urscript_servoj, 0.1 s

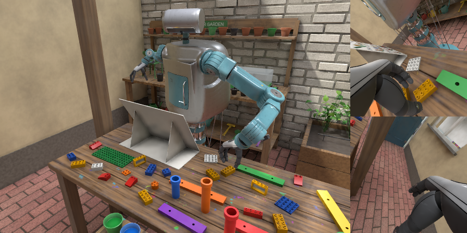R joints -51 18 91 120 87 -81 -28, 98 -580 213, 0 0 -100, 97 -26 0, 96, tips 15 -12 123, 21 106 124, 4 106 125. L joints -35 51 41 97 97 -96 -107, 209 494 74, 1 0 -100, -2 100 0, 44, tips 15 -18 125, 24 -76 125, 6 -76 125. Torso joints 289. Base. Camera 869 1040 654, -52 -76 -40, -82 57 -2
servoj([-0.8865, 0.3217, 1.5914, 2.1011, 1.5189, -1.4224, -0.4961]) # right
rq_move(0) # right
set_thumb([0.015, -0.012, 0.123]) # right
set_index([0.021, 0.106, 0.124]) # right
set_middle([0.004, 0.106, 0.125]) # right
servoj([-0.6111, 0.8925, 0.7184, 1.6969, 1.6915, -1.6764, -1.8617]) # left
rq_move(139) # left
set_thumb([0.015, -0.018, 0.125]) # left
set_index([0.024, -0.076, 0.125]) # left
set_middle([0.006, -0.076, 0.125]) # left
set_torso([0.289])
set_base([0.000, 0.000, 0.0000])

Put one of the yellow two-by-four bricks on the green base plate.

servoj([-0.8865, 0.3218, 1.5902, 2.1001, 1.5182, -1.4220, -0.4969]) # right
servoj([-0.6086, 0.8877, 0.6974, 1.6891, 1.6863, -1.6615, -1.8731]) # left
rq_move(138) # left
set_thumb([0.015, -0.017, 0.125]) # left
set_base([0.000, 0.000, 0.0001])
